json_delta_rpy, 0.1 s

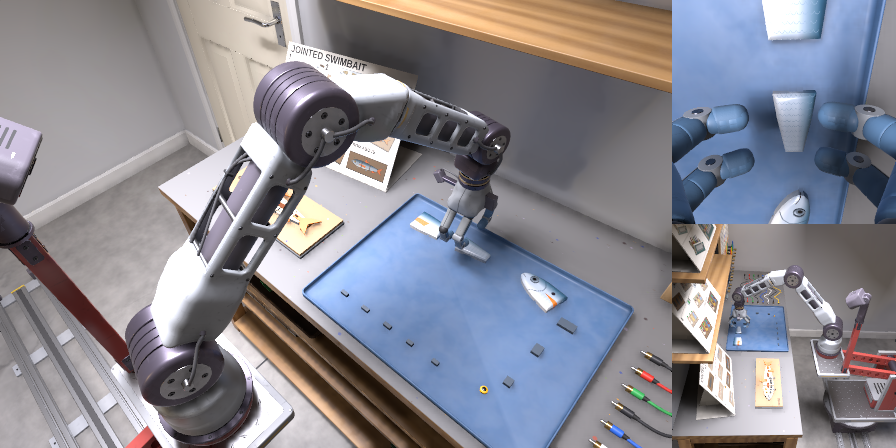R 913 -151 62, -1 -1 -100, 100 0 -1, 45, tips 18 -31 131, 18 31 131, -18 30 130, -18 -31 131. Base. Camera 290 -466 806, 44 54 -72, 70 -71 -9

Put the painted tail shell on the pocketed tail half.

{"arm": {"position": {"x": 1.8, "y": -3.8, "z": -9.0}}}
